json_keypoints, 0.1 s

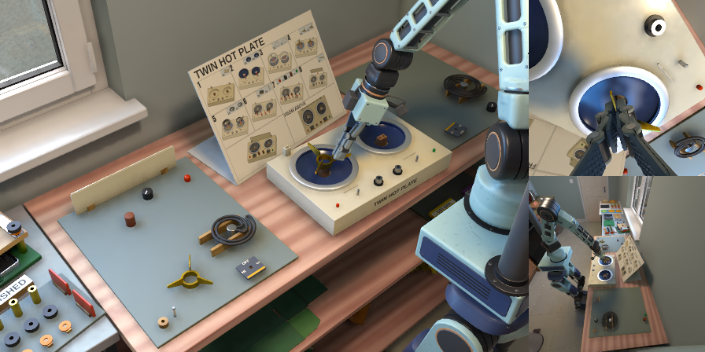R 442 30 107, 19 29 -94, -84 54 0, 1. Base. Camera -357 913 1085, 58 -47 -67, -64 -77 -1
{"arm": {"points": [420.1, -5.1, 219.9, 451.3, 24.0, 107.3, 433.3, 35.6, 107.3]}, "base": [0.0, 0.0, 0.000]}

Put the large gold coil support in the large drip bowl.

{"arm": {"points": [420.1, -5.1, 215.9, 450.9, 24.3, 103.3, 433.8, 35.3, 103.3]}}
